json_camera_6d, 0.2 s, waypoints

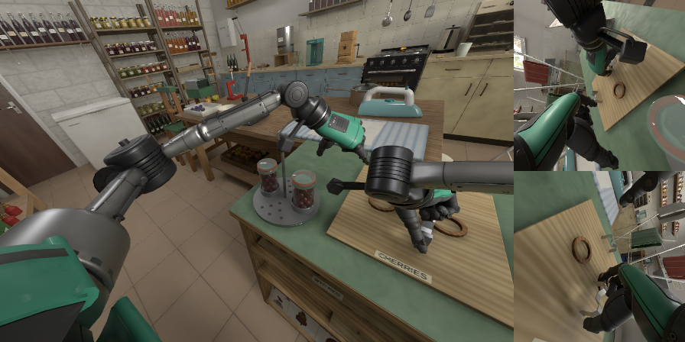R 343 119 351, 49 85 19, 67 -50 55, 51, tips 15 1 124, 15 92 125, 6 44 74, -10 40 66, -21 39 60. L 225 -37 449, 39 42 82, -83 -23 51, 71, tips 15 12 123, 15 -105 124, 6 -43 75, -10 -40 66, -21 -39 60. Base. Camera 382, -14 -80 -58
{"right": {"position": [0.343, 0.119, 0.351], "rotation": [-0.563, 0.140, 0.814, 0.667, -0.504, 0.548], "gripper": 0.051, "thumb": [0.015, 0.001, 0.124], "index": [0.015, 0.092, 0.125], "middle": [0.006, 0.044, 0.074], "ring": [-0.010, 0.040, 0.066], "little": [-0.021, 0.039, 0.060]}, "left": {"position": [0.225, -0.037, 0.449], "rotation": [-0.400, 0.878, -0.263, -0.831, -0.227, 0.508], "gripper": 0.071, "thumb": [0.015, 0.012, 0.123], "index": [0.015, -0.105, 0.124], "middle": [0.006, -0.043, 0.075], "ring": [-0.010, -0.040, 0.066], "little": [-0.021, -0.039, 0.060]}, "base": [0.000, 0.000, 0.000]}

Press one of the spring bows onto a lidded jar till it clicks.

{"right": {"position": [0.343, 0.119, 0.350], "rotation": [-0.564, 0.140, 0.814, 0.666, -0.505, 0.549], "gripper": 0.052, "thumb": [0.015, 0.001, 0.124], "index": [0.014, 0.092, 0.126], "middle": [0.006, 0.044, 0.075], "ring": [-0.010, 0.040, 0.067], "little": [-0.020, 0.039, 0.059]}, "left": {"position": [0.225, -0.037, 0.449], "rotation": [-0.400, 0.878, -0.263, -0.831, -0.227, 0.508], "gripper": 0.071, "thumb": [0.015, 0.012, 0.123], "index": [0.015, -0.105, 0.124], "middle": [0.006, -0.043, 0.075], "ring": [-0.010, -0.040, 0.066], "little": [-0.021, -0.039, 0.060]}, "base": [0.000, 0.000, 0.000]}
